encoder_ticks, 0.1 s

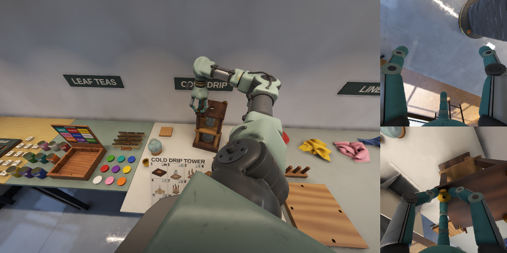R joints 46 88 -41 89 127 -116 166, 360 -611 337, 0 0 -100, -61 -79 0, 22, tips 0 -19 146, 17 9 147, -16 9 146. L joints 110 26 68 127 33 109 79, 95 538 451, 0 0 -100, 0 -100 0, 142, tips 0 82 147, 71 -41 147, -71 -41 147. Torso joints 496. Base. Head -57 43. Camera 70 -71 776, 40 -61 -69, -84 -55 0
2566,3047,1583,3056,3496,726,3939,22,0,-19,146,17,9,147,-16,9,146,3298,2342,2821,3492,2426,3283,2948,142,0,82,147,71,-41,147,-71,-41,147,496,0,0,2048,1402,2540

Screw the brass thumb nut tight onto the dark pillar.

2567,3046,1584,3053,3497,723,3933,7,0,-15,145,10,6,145,-11,6,144,3298,2342,2821,3492,2426,3283,2948,142,0,82,147,71,-41,147,-71,-41,147,496,0,0,2048,1403,2540
